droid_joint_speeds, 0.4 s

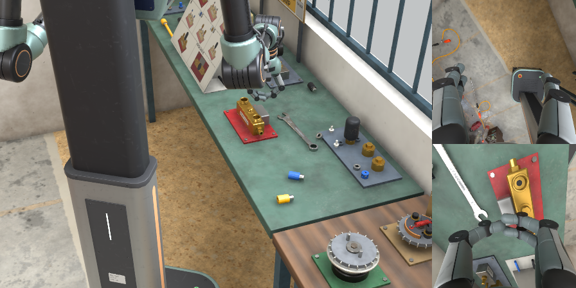R joints -5 9 94 8 -88 -107, 386 -287 88, 0 0 -100, -30 95 0, 0, tips 0 -7 129, 12 4 130, -12 5 130. L joints -26 5 129 0 -89 92, 332 269 195, 25 8 -97, -1 -100 -8, 126, tips 0 75 145, 12 -74 147, -12 -74 147. Torso joints 931. Base. Camera -1138 -524 1043, 78 20 -59, 24 -97 -1

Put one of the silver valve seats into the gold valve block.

[-0.02, 0.09, 0.01, 0.09, 0.01, 0.42, 1.00, 0.000, -0.005, 0.001, 0.000, 0.006, 0.001, 0.000, 0.003, 0.001, 0.00, -0.01, 0.00, -0.01, 0.00, -0.01, 0.00, 0.000, 0.000, 0.000, 0.000, 0.000, 0.000, 0.000, 0.000, 0.000, 0.000, 0.000, 0.000, 0.000]
